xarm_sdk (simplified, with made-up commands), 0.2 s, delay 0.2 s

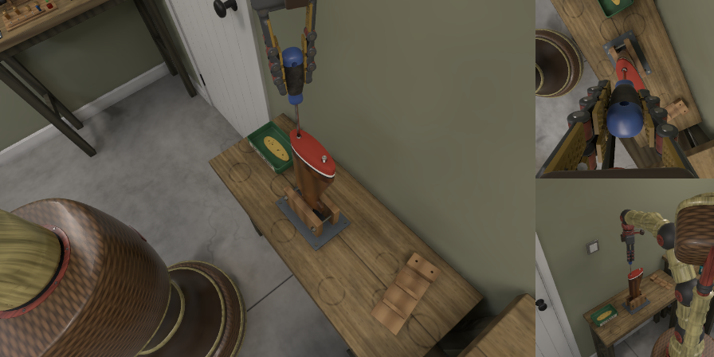R 564 -283 492, 1 -1 -100, 75 -66 1, 30. Base. Camera 267 -522 813, 32 40 -86, 62 -78 -13
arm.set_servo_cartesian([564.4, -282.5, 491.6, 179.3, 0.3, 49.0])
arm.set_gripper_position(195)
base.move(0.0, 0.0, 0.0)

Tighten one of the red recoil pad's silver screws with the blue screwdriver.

arm.set_servo_cartesian([564.1, -283.7, 485.8, 180.0, 0.0, -2.0])
arm.set_gripper_position(0)
base.move(0.0, -0.1, 0.0)
